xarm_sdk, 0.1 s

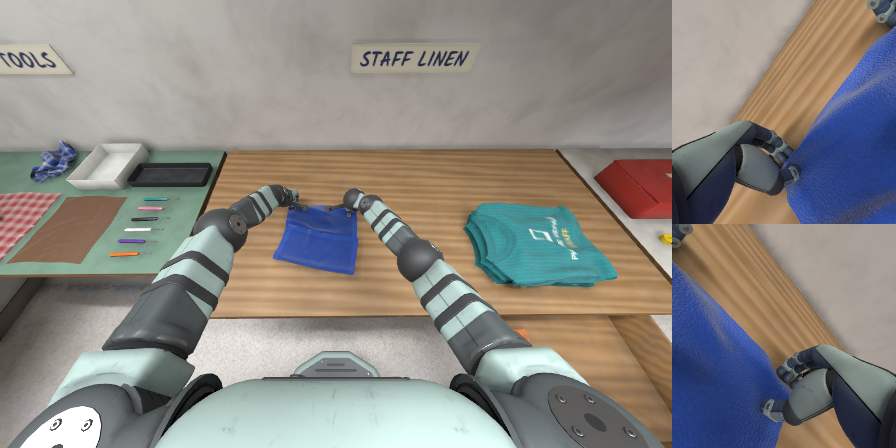R 681 -52 814, 0 0 -100, 100 -9 0, 35, tips 13 16 104, 18 63 105, 3 63 105, -11 63 102. L 699 162 812, 1 0 -100, -100 9 -1, 13, tips 13 -29 102, 17 -53 105, 3 -55 105, -11 -51 102. Base. Head 0 55. Camera 127 0 1517, 57 0 -82, 0 -100 0
right.set_servo_cartesian([680.7, -51.6, 813.8, -180.0, -0.2, 85.0])
right.set_gripper_position(369)
right.move_thumb(12.6, 15.6, 104.1)
right.move_index(17.7, 62.9, 105.3)
right.move_middle(3.2, 63.5, 104.8)
right.move_ring(-10.7, 62.6, 102.3)
left.set_servo_cartesian([698.8, 162.3, 812.2, -179.5, 0.0, -95.3])
left.set_gripper_position(134)
left.move_thumb(13.1, -29.0, 102.3)
left.move_index(17.5, -53.3, 104.5)
left.move_middle(3.1, -55.5, 104.8)
left.move_ring(-10.6, -51.0, 102.2)
base.move(0.0, 0.0, 0.0)
head.move(0.0, 55.0)

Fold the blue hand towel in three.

right.set_servo_cartesian([679.5, -51.7, 810.6, -179.9, -0.1, 85.0])
right.set_gripper_position(142)
right.move_thumb(14.1, 34.3, 100.6)
right.move_index(17.7, 53.7, 103.7)
right.move_middle(3.2, 59.4, 104.3)
right.move_ring(-10.7, 57.6, 102.3)
left.set_servo_cartesian([697.4, 163.0, 809.4, -179.7, 0.0, -95.3])
left.set_gripper_position(307)
left.move_thumb(12.6, -17.9, 104.8)
left.move_index(17.5, -60.5, 105.5)
left.move_middle(3.1, -60.5, 105.8)
left.move_ring(-10.6, -59.3, 102.2)
base.move(-0.1, 0.0, 0.0)
head.move(0.0, 54.9)
